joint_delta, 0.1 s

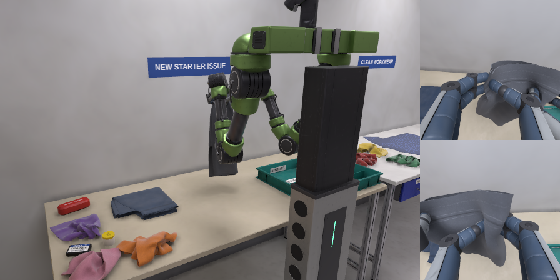R joints -12 20 132 35 -90 98, 613 -52 532, 83 9 -55, 8 -100 -5, 1, tips 0 -8 141, 12 9 144, -12 11 144. L joints -14 24 133 32 -94 101, 613 53 559, 83 -7 -55, -5 -100 4, 0, tips 0 6 140, 12 -10 144, -12 -10 144. Torso joints 788. Base. Camera -800 925 815, 82 -50 -28, -52 -86 0

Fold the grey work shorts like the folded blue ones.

R502500501503499500499t500523486i500480490m500479490 L498500500498500500500t500479488i500520491m500520490 B503544501
